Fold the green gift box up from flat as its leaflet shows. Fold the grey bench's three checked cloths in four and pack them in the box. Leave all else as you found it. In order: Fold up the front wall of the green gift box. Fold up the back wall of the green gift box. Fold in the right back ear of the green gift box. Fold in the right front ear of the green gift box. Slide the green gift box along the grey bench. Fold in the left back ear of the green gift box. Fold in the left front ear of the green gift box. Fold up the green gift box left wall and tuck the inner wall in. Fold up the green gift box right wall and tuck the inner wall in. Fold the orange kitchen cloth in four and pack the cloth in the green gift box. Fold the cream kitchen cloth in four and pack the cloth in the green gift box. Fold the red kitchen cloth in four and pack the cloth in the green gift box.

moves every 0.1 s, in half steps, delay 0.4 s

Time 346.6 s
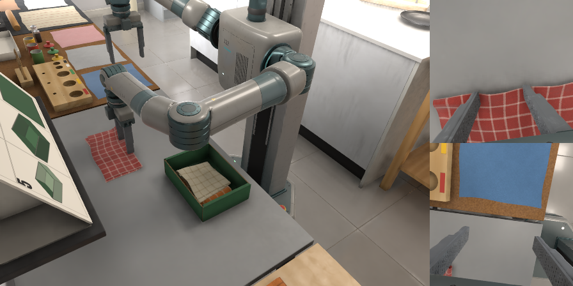C539 R419649559500600500584500554110e418589643 L429690475500600500553500415074e489621415

hold
R504498499
L502498501
hold
hold
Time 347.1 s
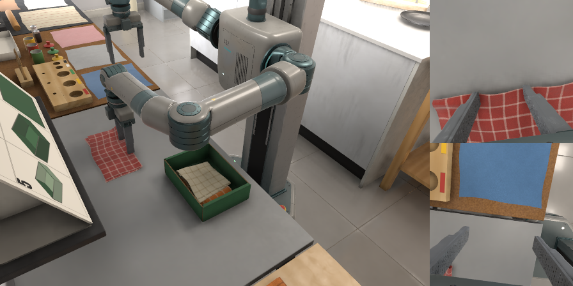C539 R419649559500600500584500554110e418589643 L429690475500600500553500415074e489621414

hold
L502500499500500500503
L502502499
L502504499499500502497
L502504501499500502490
L502504501
L502504501500500500497
hold
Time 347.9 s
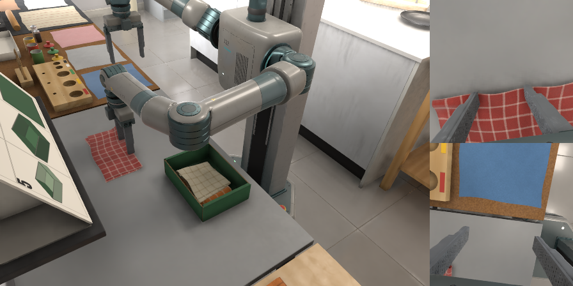C539 R419649559500600500584500554110e418589643 L429690475500600500553500415077e489621415

hold
hold
L502502499500500500490
L502502499500500500490
hold
hold
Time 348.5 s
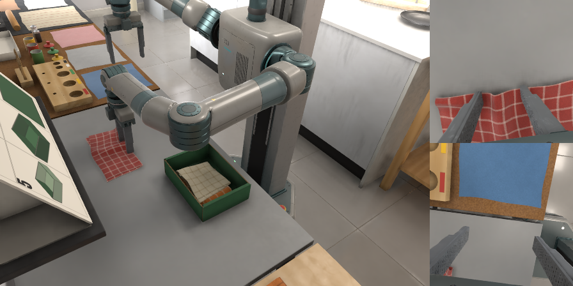C539 R419649559500600500584500554110e418589643 L429691475500600500553500415064e489621415

L502502499500500500490
L502502501500502500490
hold
L502502501500500500503
L504502499500500500493
L504504499500500500490
